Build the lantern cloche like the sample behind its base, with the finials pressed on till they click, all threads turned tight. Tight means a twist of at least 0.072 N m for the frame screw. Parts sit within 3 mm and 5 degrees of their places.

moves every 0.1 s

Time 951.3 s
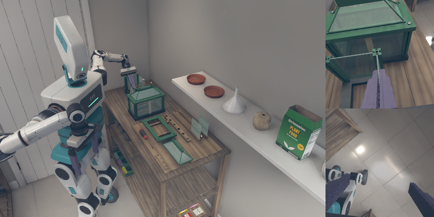C533 R418705452500600500469500405128e351660425 L441756705534570438413499451002e381680688

L500503500
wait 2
L499501501500500500520
hold
L499501501
hold
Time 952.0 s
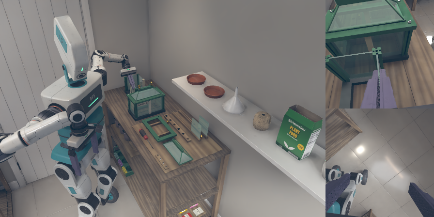C533 R418705451500600500469500405128e351660425 L441756705534571438413500451003e381680688

hold
hold
hold
hold
hold
L499495501
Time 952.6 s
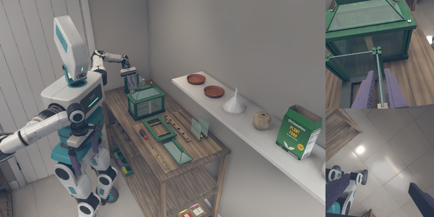C533 R418705452500600500469500405128e351660425 L441756706534571438413499451022e381680688

L499490502
L498483504
L498478505500500500506
L501475505499499502500
L507475504498497505500
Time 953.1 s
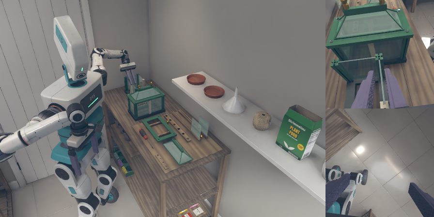C533 R418705452500600500469500405128e351660425 L440745708533571438413497450023e381676688

L521478500495492512500
L533482496493488519500
L539486493492486522500
L540487490491485521500
L539488487491484521500
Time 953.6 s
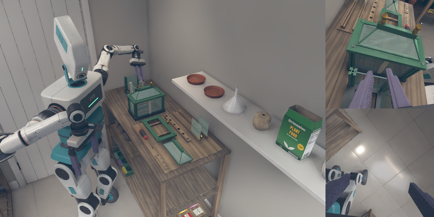C533 R418705452500600500469500405128e351660425 L459736705522572434435461435028e399672690

L538490484492484521500
L538492480492483520500
L537494477492482519500
L535496474492482519500
L534498471493481519500
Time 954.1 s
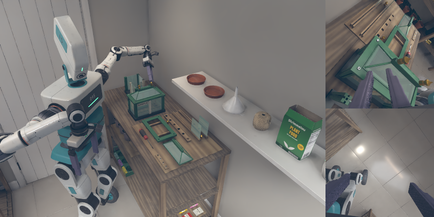C533 R418705452500600500469500405128e351660425 L479733693517569430478433429028e414674689

L534500468493481518500
L532502465493480517500
L531504462493480516500
L530505461494480516500
L530506461494480516500
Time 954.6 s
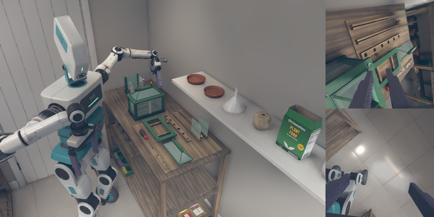C533 R418705452500600500469500405128e351660425 L497734673521567428527426439028e417674688

L530506461494480516500
L530506461494480516500
L530506460493480517500
L530507460493481517500
L530507461494481516500
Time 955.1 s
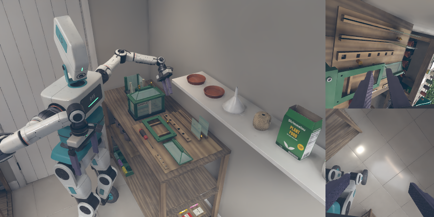C533 R418705452500600500469500405128e351660425 L514738651526565429567435465028e422678687

L530506461494481516500
L529506461493480517500
L530506461493480517500
L530506461493481517500
L530506460493481516500e526518486
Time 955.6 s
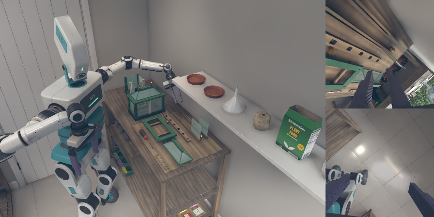C533 R418705452500600500469500405128e351660425 L530742629530565431591459501028e434689682

L530507461493481517500e527514483
L529507461493481517500e527514481
L529507461493481517500
L528507462493481516500
L527506464494482515500
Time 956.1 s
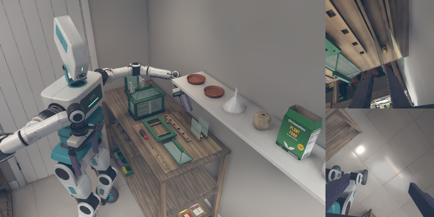C533 R418705452500600500469500405128e351660425 L546746608533566433592491537028e449697671

L521505472495486512500
L514503482496491508500
L507501492498495504500
hold
L500500500
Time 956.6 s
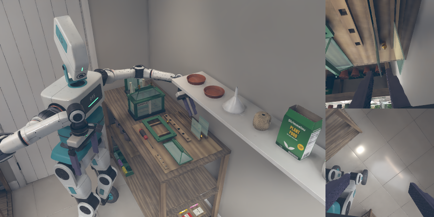C533 R418705452500600500469500405128e351660425 L552746601534567434588502548028e456698664

hold
L500501500
L501503498
L502506495
L504511490
L506515486
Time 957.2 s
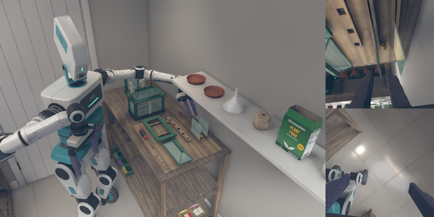C533 R418705452500600500469500405128e351660425 L553749599534567434588502548028e457700663

L507516484
L508516484
L507515485
L506513487
L505510491
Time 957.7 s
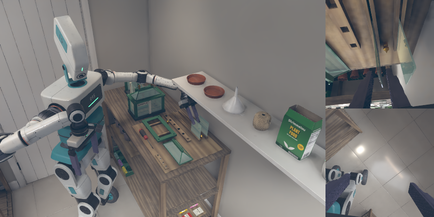C533 R418705452500600500469500405128e351660425 L557757590534567434588503548028e462704655

L504507494500500500472
L502504497
L501501499
hold
hold
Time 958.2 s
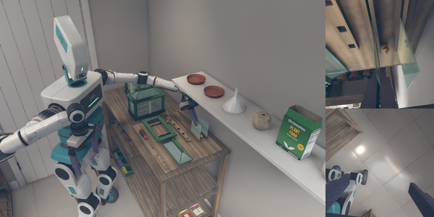C533 R418705452500600500469500405128e351660425 L558760589534567434588503548002e463705653

hold
hold
hold
L500495500
L500490500
L500484500
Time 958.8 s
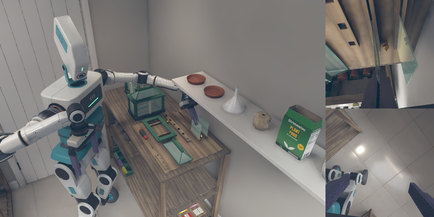C533 R418705452500600500469500405128e351660425 L558757589534567434588503548002e463704653

L498479503501501499500
L485478515503504498500
L471481529505508496500
L463484539505510495500
L459486542506511495500
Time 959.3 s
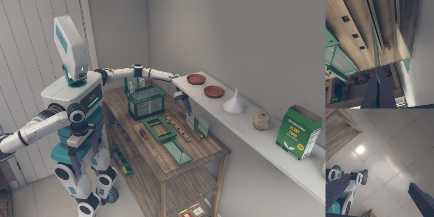C533 R418705452500600500469500405128e351660425 L545746602531570436592493538002e454698666

L458486543507511494500
L458487543507511494500
L458487543507512495500
L459486543507512495500
L459485543507513495500
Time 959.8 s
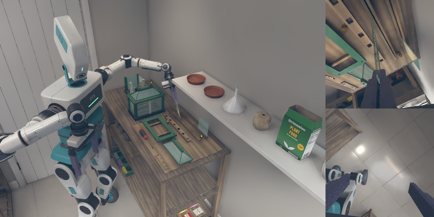C533 R418705452500600500469500405128e351660425 L522739625527575440596478516002e433686683

L459482543507514495500
L461479541507515495500
L462477540507516495500
L464474538508518495500
L465471536508520495500e481494504
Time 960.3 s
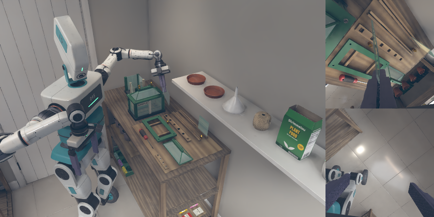C533 R418705452500600500469500405128e351660425 L501726647517582445594469483002e415675688

L468469535508521496500e487497502
L470468533508521496500e493497501
L471466531508522497500
L473464530508522496500
L474464530508523496500
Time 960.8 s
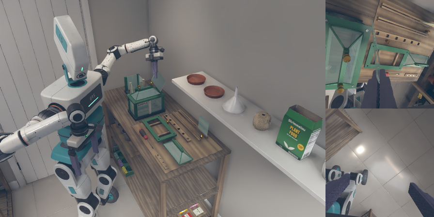C533 R418705452500600500469500405128e351660425 L485708664504589454576467444002e411674689

L475465529508522497500e505488497
L478471525507519498500e498474496
L482477520506516498500e493465494
L484479518505515498500e490461491
L481480522506518500500e491456486
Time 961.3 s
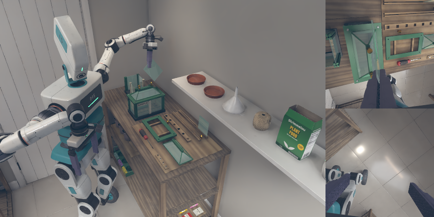C533 R418705452500600500469500405128e351660425 L473694677493594466551474418002e410660686

L476480528507521501500e491451481
L472484531507523502500e493454478
L471490532508525504500e496463479
L471497532508525507500e499473482
L472504532508524508500e499483488
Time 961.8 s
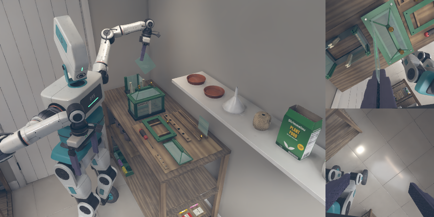C533 R418705452500600500469500405128e351660425 L458688694474596486512489401002e407638676

L473510531507523509500e496493495
L473514530508523510500
L474518529508522511500
L476521528507522511500
L478523528507521510500
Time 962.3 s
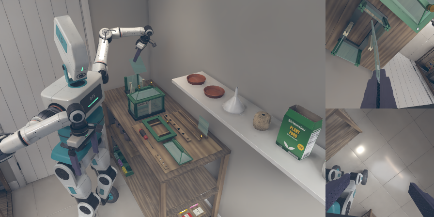C533 R418705452500600500469500405128e351660425 L444698710456589514470500404002e403637675

L478523527507521510500
L478523527507522510500
L479524527507522509500
L480524527507522509500
L481523527507522508500
